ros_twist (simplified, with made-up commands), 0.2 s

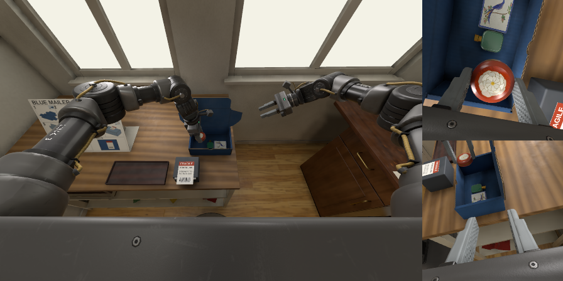R 631 -255 1018, 1 82 -57, 100 -1 0, 41. L 556 57 922, 0 -21 -98, -100 0 0, 55. Base. Head 0 56. Camera 122 -1 1520, 56 0 -83, 0 -100 0

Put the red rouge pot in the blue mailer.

right_twist: {linear: {x: 0.000, y: 0.000, z: 0.000}, angular: {x: 0.00, y: 0.00, z: 0.00}}
right_gripper: {position: 0.041}
left_twist: {linear: {x: 0.042, y: 0.001, z: -0.110}, angular: {x: 0.00, y: 0.00, z: 0.00}}
left_gripper: {position: 0.050}
cmd_vel: {linear: {x: 0.000, y: 0.000}, angular: {z: 0.00}}
head: {pan: 0.00, tilt: 0.00}
